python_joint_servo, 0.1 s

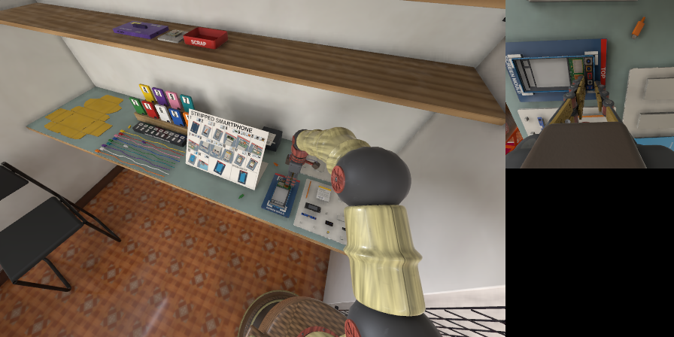R joints -31 24 32 75 0 49 -68, 585 337 840, 0 1 -100, 99 15 0, 20. Torso joints 130. Camera 42 234 1613, 52 31 -79, 52 -86 0
arm.servo_j([-0.542, 0.420, 0.551, 1.302, 0.007, 0.856, -1.188])
arm.gripper.move(0.020)
torso.move(0.130)

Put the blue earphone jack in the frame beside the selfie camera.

arm.servo_j([-0.543, 0.419, 0.549, 1.302, 0.008, 0.860, -1.187])
arm.gripper.move(0.028)
